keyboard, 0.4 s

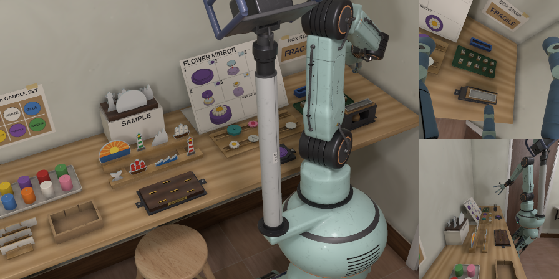R 418 898 1576, -18 56 80, 95 -10 29, 142, tips 0 -82 147, 71 41 147, -71 41 147. Base. Camera 1250, -3 62 78, 100 4 0

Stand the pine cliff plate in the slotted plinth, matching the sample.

> a15 r12 w1 k1 j1
